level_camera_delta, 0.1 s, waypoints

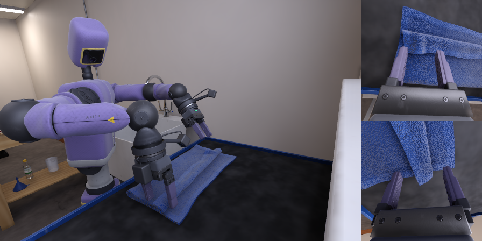R -63 262 351, 11 99 -9, 79 -14 -60, 61. L 65 215 596, 46 76 -47, -52 -20 -83, 41. Camera 293, -2 26 96, 100 7 0

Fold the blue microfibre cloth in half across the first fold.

R550500480505500506501 L490470560517512510500
